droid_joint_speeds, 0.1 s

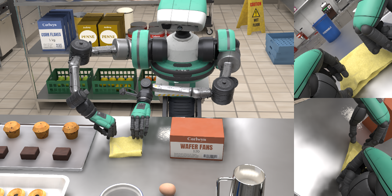R joints -58 117 54 83 140 -74 -90, 496 -311 16, -1 -1 -100, -10 100 -1, 0, tips 21 44 80, 17 48 125, 6 44 74, -10 40 66, -23 38 60. L joints 82 -4 -88 93 13 -92 87, 495 -191 29, 40 -5 -92, -91 9 -40, 21, tips 15 -28 124, 21 -64 126, 4 -65 126, -13 -64 122, -27 -67 109. Torso joints 218. Camera 1702 -12 872, -87 -9 -48, -8 100 -4

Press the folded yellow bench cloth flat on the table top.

[0.26, -0.11, -0.12, 0.13, -0.01, -0.10, 0.07, 1.00, 0.000, 0.000, 0.000, 0.000, 0.000, 0.000, 0.000, 0.000, 0.000, 0.000, 0.000, 0.000, 0.000, 0.000, 0.000, 0.12, 0.23, 0.00, 0.14, 0.13, 0.08, -0.01, 0.79, 0.000, -0.007, -0.009, 0.000, 0.000, 0.000, 0.000, 0.000, 0.000, 0.000, 0.000, 0.000, 0.000, 0.000, 0.000, -0.002]
